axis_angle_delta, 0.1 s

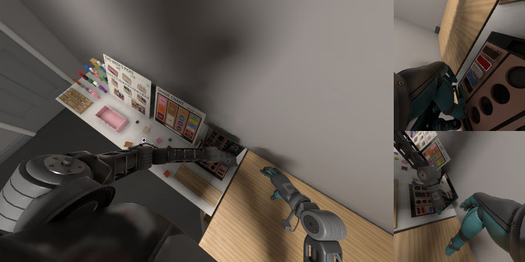R 379 -233 264, 0 1 -100, 70 71 1, 96, tips 15 -12 123, 21 106 124, 4 106 125, -13 107 122. L 450 -60 18, 51 1 -86, -2 100 0, 29, tips 16 -16 107, 16 -77 107, 6 -43 69, -10 -41 61. Base. Head 35 69. Camera 206 32 896, 30 21 -93, 57 -82 0

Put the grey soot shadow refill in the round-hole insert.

right position: 0.0 0.0 0.0; thumb: 0.0 0.0 0.0; index: 0.0 0.0 0.0; ring: 0.0 0.0 0.0
left position: 0.0 0.0 0.0; gripper: 2.8; thumb: 0.0 -0.1 0.0; index: 0.0 0.0 0.1; middle: 0.0 -0.1 0.5; ring: 0.0 0.1 0.5
base: 0.0 0.0 0.0
